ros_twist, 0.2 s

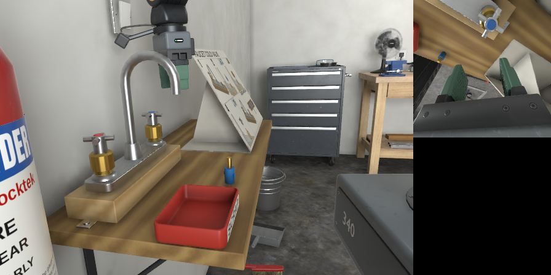R 441 -383 190, -1 -1 -100, 52 -86 0, 54. Base. Camera 307 264 240, 10 -96 -26, -99 -9 -4

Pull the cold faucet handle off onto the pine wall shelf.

twist: {linear: {x: 0.120, y: -0.002, z: -0.029}, angular: {x: 0.00, y: -0.01, z: 0.22}}
gripper: {position: 0.054}
cmd_vel: {linear: {x: 0.000, y: 0.000}, angular: {z: 0.00}}
